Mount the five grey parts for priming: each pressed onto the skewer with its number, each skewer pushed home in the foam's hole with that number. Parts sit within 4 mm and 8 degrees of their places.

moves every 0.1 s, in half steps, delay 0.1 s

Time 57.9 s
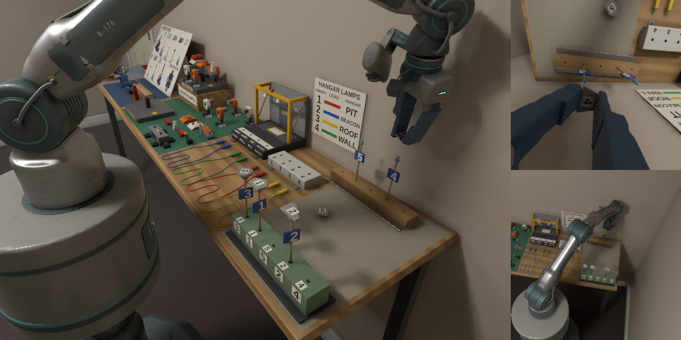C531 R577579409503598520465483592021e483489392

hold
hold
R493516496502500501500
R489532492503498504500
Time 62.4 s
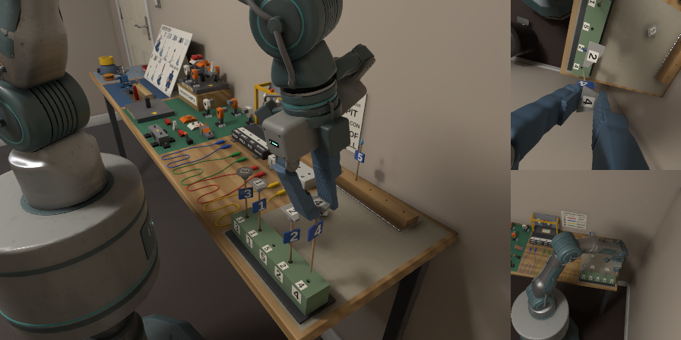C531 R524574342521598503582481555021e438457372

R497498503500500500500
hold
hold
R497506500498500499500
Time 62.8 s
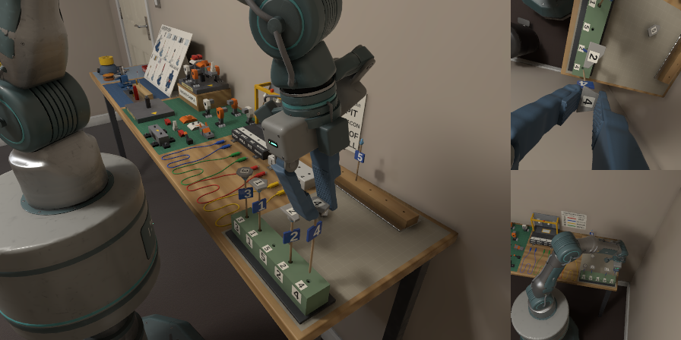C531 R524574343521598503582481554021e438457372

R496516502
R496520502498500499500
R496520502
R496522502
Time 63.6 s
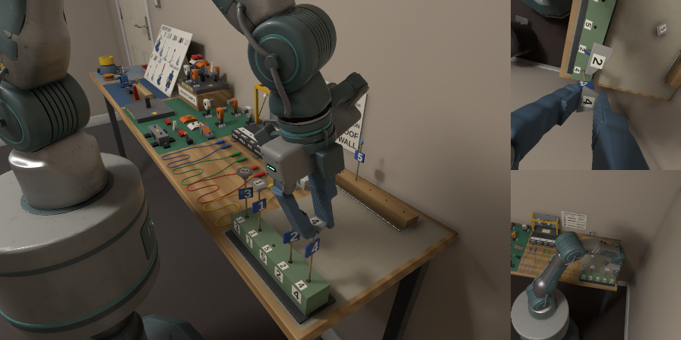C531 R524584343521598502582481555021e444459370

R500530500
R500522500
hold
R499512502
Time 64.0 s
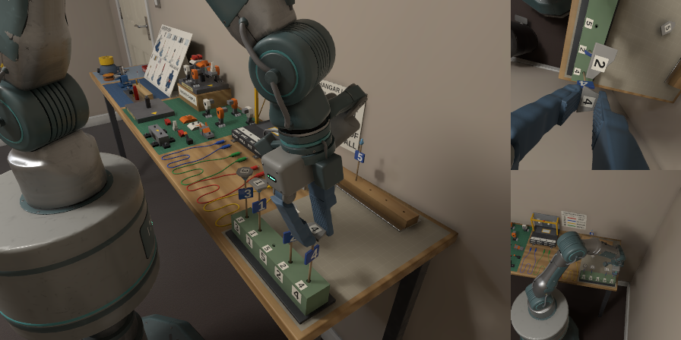C531 R524586343521598502582482555021e445460370

R497500500
R497498500
hold
hold
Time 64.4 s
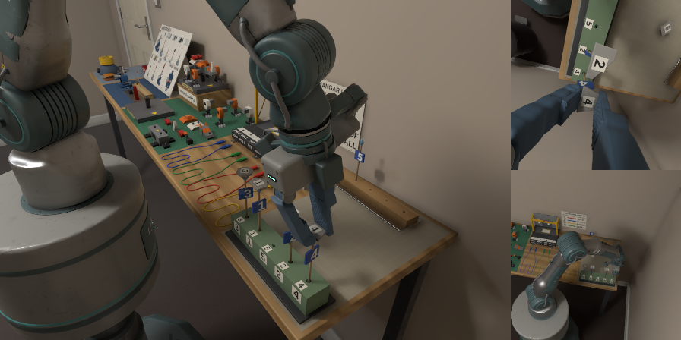C531 R523586343521598502582481555021e445460370

R497498500498500499521
hold
hold
hold
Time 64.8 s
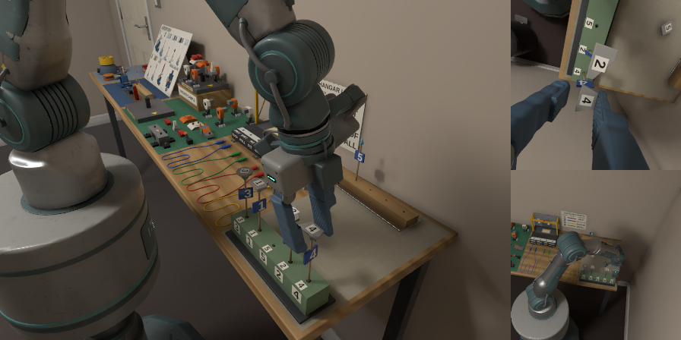C531 R523586343521598502582481555043e444460370

R497482503
R499458507500496500500
R505452528500484500500
R512468564501466499500
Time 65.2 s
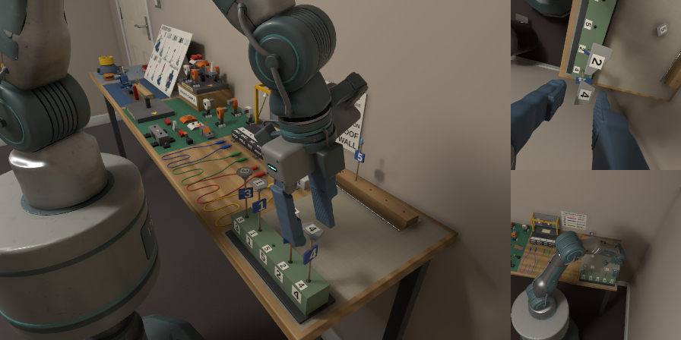C531 R524580345521598502579481559043e441458372

R520490592501452499500
R523504600500446500500
R523514602502444499500
R520520602502444499500
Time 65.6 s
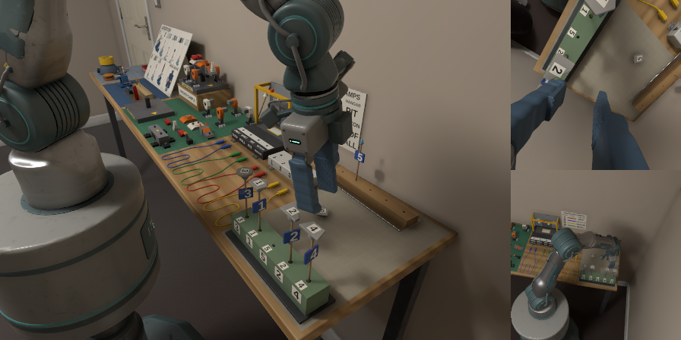C531 R529581365519598510551481584043e444458377

R518526599502448499500
R519534597502456499500
R519540592502470500500
R519548588502486500500
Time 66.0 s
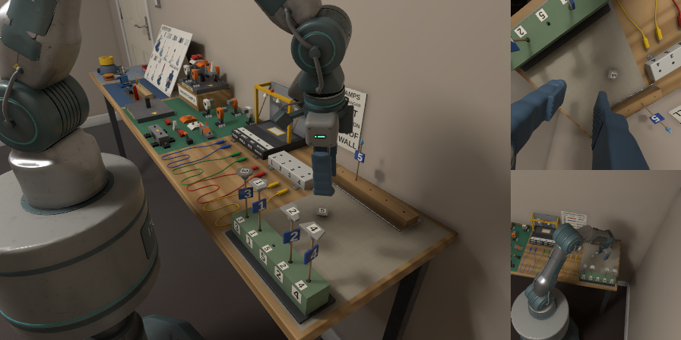C531 R534588385514598516522481596043e453462383

R516558581
R516568573
R513576561
R510582545
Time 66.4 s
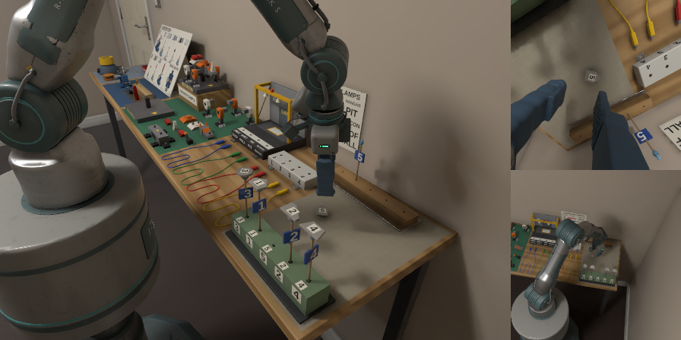C531 R538603401514598516521481596043e464470389

R504576530
R501562514
R498538504
R498514500
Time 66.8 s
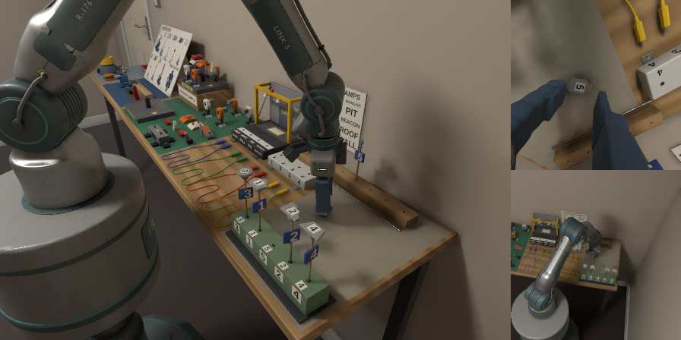C531 R539617405514598517521481596043e472477392

hold
hold
hold
R498508500
R496516500
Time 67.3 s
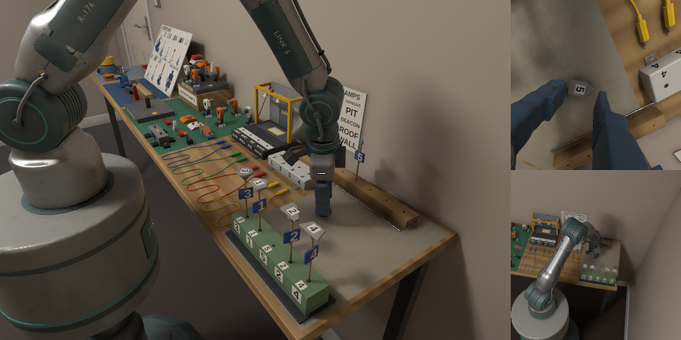C531 R539617405514598517521481596043e473477392

R498520500
R498520500
R498516500
R498510500
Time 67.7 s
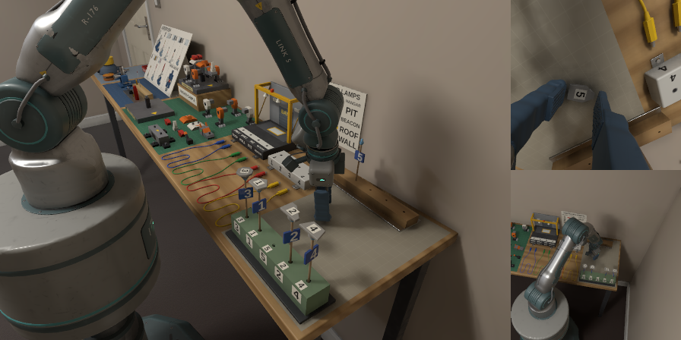C531 R539622405514598517521481596043e476480392

R498504500
hold
hold
R498498500500500500460
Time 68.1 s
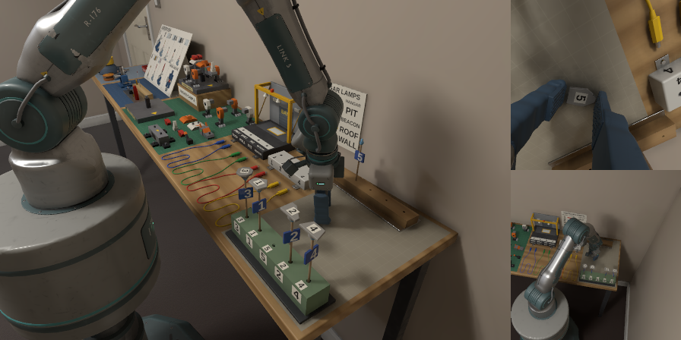C531 R539623405514598517521481596042e476481392

R498498500500500500460
R498498500500500500460
R498498500500500500490
R498484502500498498490
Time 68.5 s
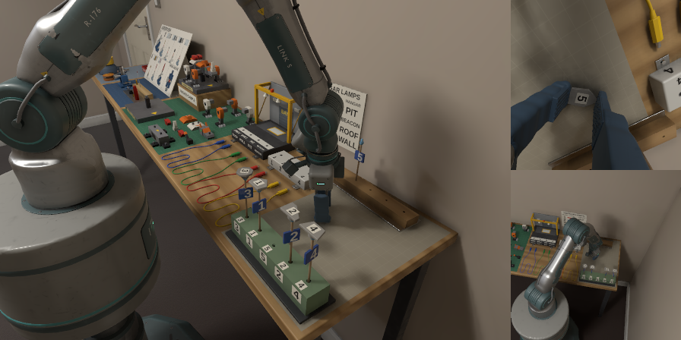C531 R539623405514598517521481596036e476481392

R498458504500494498490
R507432514500486500500
R520414527502476500500
R531408541502470500500
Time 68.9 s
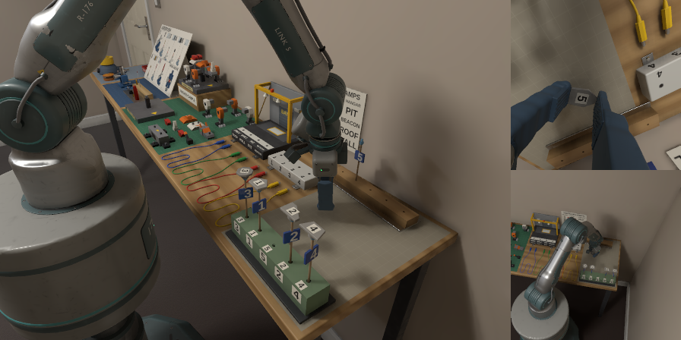C531 R541610408513597518511480597036e470475392

R541410549500468500500
R545414556500466500500
R548418559502466500500
R549422559502468500500
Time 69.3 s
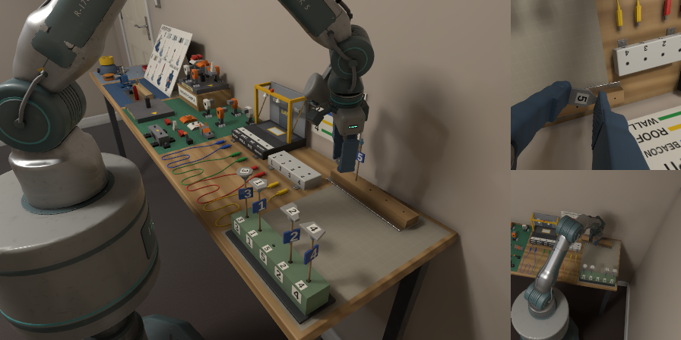C531 R551592419508597521487480597036e469474396

R550426560502468501500
R544436556502472501500
R534452544503478499500
R520470527501486498500
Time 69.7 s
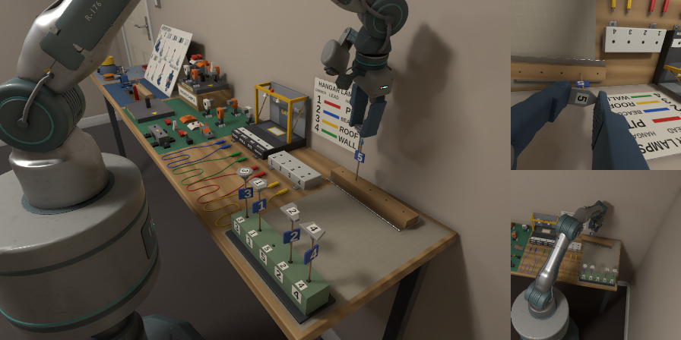C531 R561579431503597523467479592036e473478401

R508486511
hold
hold
hold
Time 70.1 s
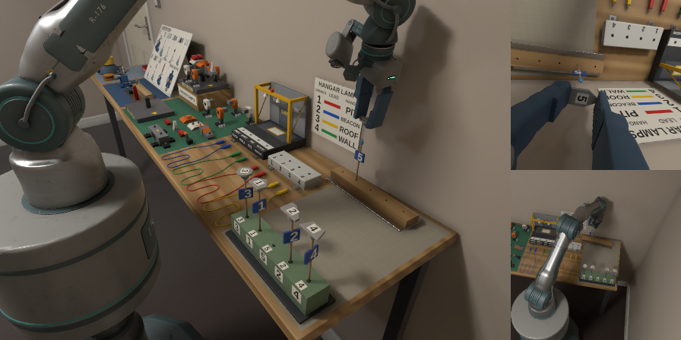C531 R562578432502597523465480591036e473479401

hold
R498496499
hold
hold
R498498499
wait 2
R496514500502498501500
R494530499503496504500
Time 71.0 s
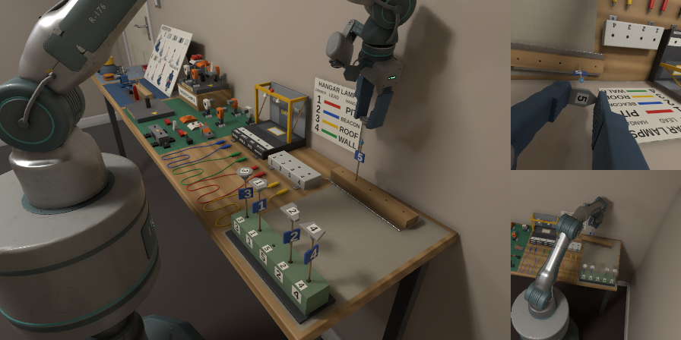C531 R562580432501597523464479591036e474479401

R496536500
R497530501
R497522501
R496518500
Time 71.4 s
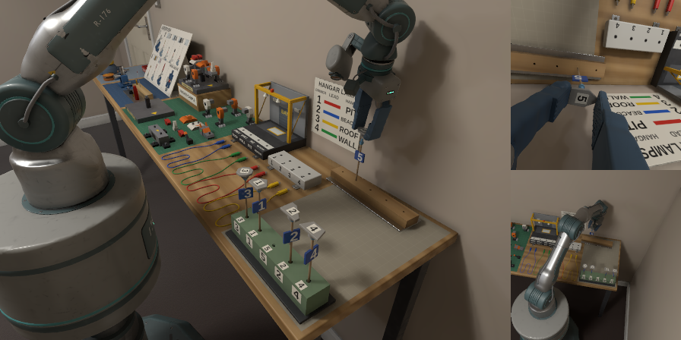C531 R562586432500597524464478591036e476482401

R499514497
R500514496
R499520497
R499524502
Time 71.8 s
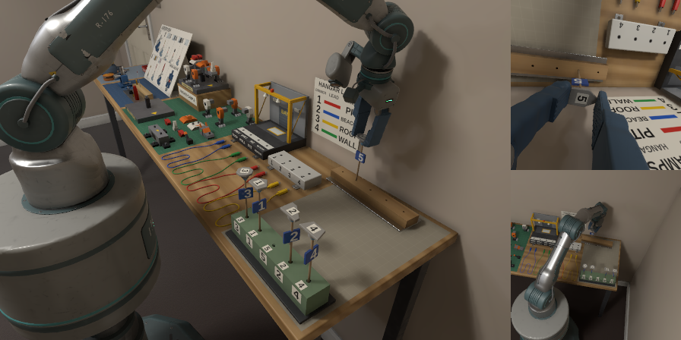C531 R562589431501597524464478591036e478483401

R498526503
R496524502
R496510500
R495494497
